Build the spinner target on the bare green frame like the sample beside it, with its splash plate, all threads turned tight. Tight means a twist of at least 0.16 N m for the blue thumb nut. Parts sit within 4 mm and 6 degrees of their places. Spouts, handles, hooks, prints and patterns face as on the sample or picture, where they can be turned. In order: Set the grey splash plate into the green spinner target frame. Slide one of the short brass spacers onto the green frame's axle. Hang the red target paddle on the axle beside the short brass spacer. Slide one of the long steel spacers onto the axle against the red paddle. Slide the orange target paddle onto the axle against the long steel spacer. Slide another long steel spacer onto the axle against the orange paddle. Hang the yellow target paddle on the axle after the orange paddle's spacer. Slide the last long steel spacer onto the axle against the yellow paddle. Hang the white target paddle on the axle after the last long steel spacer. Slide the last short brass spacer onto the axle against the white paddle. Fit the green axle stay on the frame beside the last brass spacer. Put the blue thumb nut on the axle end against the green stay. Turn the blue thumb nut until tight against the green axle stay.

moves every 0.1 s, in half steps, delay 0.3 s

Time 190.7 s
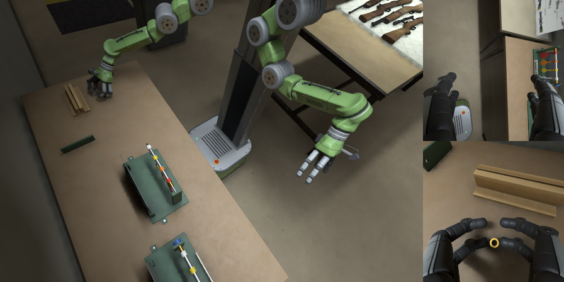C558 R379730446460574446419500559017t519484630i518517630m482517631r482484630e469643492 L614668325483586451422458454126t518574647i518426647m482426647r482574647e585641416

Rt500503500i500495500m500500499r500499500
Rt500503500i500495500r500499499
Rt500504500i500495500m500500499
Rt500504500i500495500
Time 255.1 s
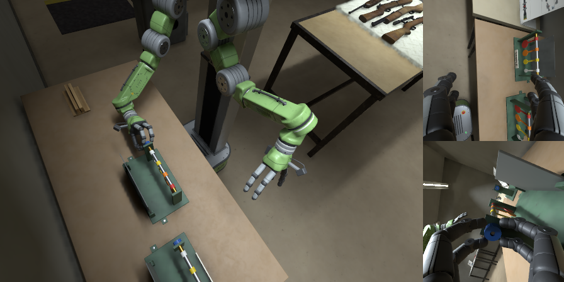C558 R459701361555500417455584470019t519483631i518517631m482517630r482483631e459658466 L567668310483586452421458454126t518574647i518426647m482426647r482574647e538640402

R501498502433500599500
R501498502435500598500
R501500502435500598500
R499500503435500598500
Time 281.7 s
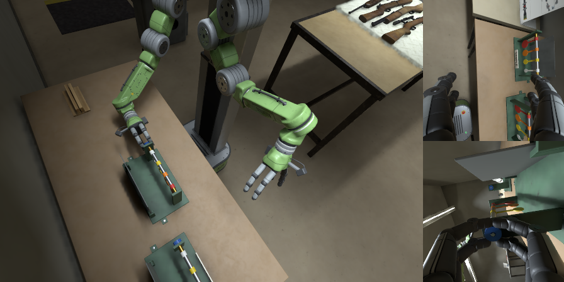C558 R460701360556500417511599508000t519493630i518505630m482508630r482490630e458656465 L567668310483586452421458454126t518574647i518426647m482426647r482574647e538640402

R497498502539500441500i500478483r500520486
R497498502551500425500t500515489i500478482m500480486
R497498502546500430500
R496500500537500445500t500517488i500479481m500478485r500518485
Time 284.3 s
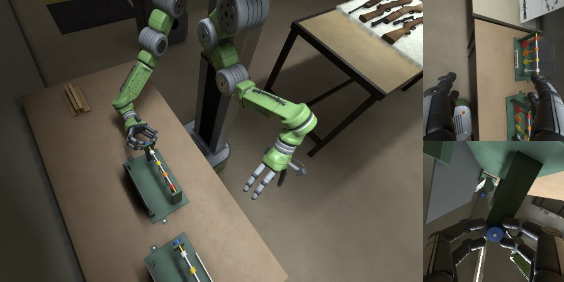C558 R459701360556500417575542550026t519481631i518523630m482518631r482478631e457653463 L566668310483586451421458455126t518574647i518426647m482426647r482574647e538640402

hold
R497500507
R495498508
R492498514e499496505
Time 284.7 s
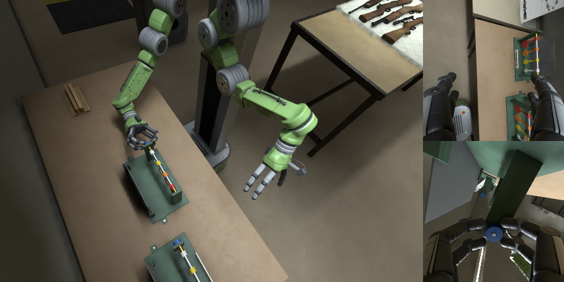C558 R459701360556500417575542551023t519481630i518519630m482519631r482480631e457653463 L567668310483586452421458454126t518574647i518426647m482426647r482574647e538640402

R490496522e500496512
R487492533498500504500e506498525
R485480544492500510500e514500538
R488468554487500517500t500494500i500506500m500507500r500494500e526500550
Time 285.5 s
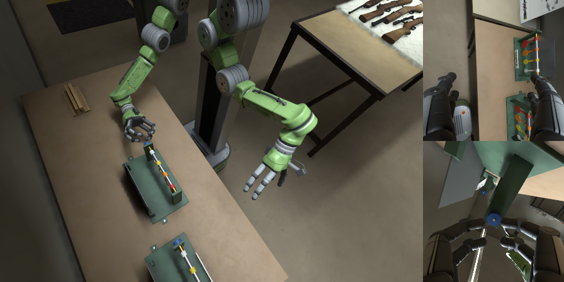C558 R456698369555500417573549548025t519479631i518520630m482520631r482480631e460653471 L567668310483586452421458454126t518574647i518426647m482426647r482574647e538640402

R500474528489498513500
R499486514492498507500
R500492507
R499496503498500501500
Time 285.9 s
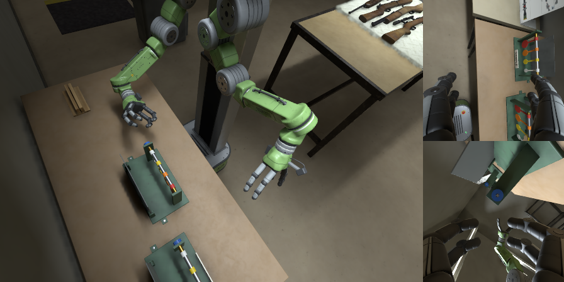C558 R456688380555501416561568541044t519470630i518530630m482530631r482470631e468652482 L567668311483586451421458455126t518574647i518426647m482426647r482574647e538640402

hold
hold
hold
hold
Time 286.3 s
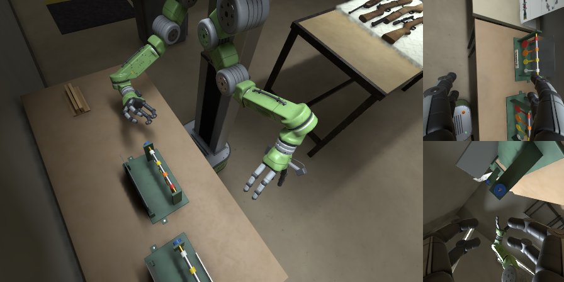C558 R455686381555500417559570540045t519470630i518530630m482531631r482470631e469651483 L567668310483586451421458454126t518574647i518426647m482426647r482574647e538640402

R501498502
R501496502
R501496502
hold
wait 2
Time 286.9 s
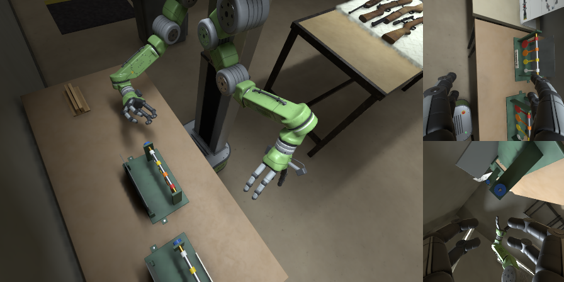C558 R456686381555500417559570539045t519470630i518530630m482531631r482470631e469651483 L567668310483586451421458455126t518574647i518426647m482426647r482574647e538640402

hold
hold
hold
hold
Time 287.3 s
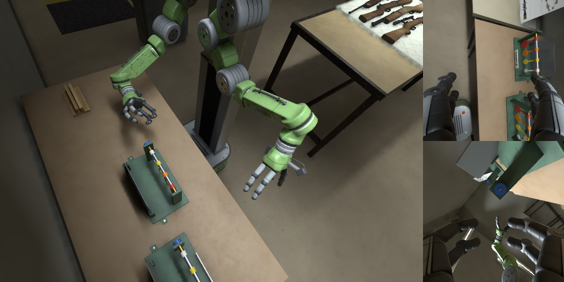C558 R456686381555500417559570540045t519470630i518530630m482531631r482470631e469651483 L567668311483586451421458455126t518574647i518426647m482426647r482574647e538640402

hold
hold
hold
hold
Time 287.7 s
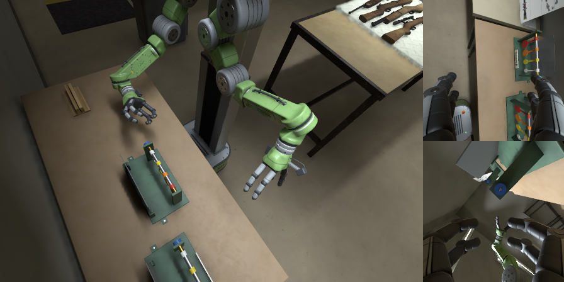C558 R456686381555500417559570540045t519470630i518530630m482531631r482470631e469651483 L567668311483586451421458454126t518574647i518426647m482426647r482574647e538640402

done
